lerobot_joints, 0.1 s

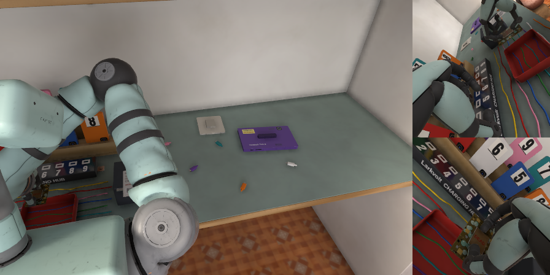R joints 139 23 -93 121 108 -101 161, 387 83 102, 6 0 -100, 100 -1 6, 14, tips 14 21 91, 14 57 92, 5 38 53. L joints 55 105 -34 118 158 -62 -37, 448 260 136, 4 -17 -98, -26 95 -18, 19, tips 14 -17 90, 14 -62 91, 6 -37 62. Torso joints 127. Base. Camera -169 -223 683, 75 -19 -63, -23 -97 1
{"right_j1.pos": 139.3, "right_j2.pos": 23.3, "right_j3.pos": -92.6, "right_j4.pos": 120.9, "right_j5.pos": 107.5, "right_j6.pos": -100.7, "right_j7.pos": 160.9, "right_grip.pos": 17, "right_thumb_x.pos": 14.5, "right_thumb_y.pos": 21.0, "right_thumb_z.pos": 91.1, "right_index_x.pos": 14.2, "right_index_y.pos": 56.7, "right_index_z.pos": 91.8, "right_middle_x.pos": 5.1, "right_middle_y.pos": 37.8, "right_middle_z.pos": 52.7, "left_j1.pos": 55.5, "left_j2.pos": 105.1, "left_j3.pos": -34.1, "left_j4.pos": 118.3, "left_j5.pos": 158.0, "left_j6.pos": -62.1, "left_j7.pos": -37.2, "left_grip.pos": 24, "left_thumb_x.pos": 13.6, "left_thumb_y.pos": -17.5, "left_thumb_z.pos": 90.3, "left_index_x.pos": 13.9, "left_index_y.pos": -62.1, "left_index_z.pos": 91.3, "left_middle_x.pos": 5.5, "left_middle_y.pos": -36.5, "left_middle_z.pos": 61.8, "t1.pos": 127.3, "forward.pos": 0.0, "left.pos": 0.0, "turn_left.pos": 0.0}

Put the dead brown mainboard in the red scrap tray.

{"right_j1.pos": 136.5, "right_j2.pos": 21.9, "right_j3.pos": -94.3, "right_j4.pos": 120.9, "right_j5.pos": 104.4, "right_j6.pos": -99.4, "right_j7.pos": 161.7, "right_grip.pos": 0, "right_thumb_x.pos": 15.5, "right_thumb_y.pos": 33.0, "right_thumb_z.pos": 86.4, "right_index_x.pos": 15.9, "right_index_y.pos": 45.8, "right_index_z.pos": 86.8, "right_middle_x.pos": 5.1, "right_middle_y.pos": 37.8, "right_middle_z.pos": 52.6, "left_j1.pos": 55.5, "left_j2.pos": 105.1, "left_j3.pos": -34.1, "left_j4.pos": 118.2, "left_j5.pos": 158.0, "left_j6.pos": -62.1, "left_j7.pos": -37.2, "left_grip.pos": 24, "left_thumb_x.pos": 13.8, "left_thumb_y.pos": -17.5, "left_thumb_z.pos": 90.8, "left_index_x.pos": 13.9, "left_index_y.pos": -62.3, "left_index_z.pos": 91.3, "left_middle_x.pos": 5.5, "left_middle_y.pos": -36.6, "left_middle_z.pos": 62.0, "t1.pos": 127.2, "forward.pos": 0.0, "left.pos": 0.2, "turn_left.pos": 0.0}
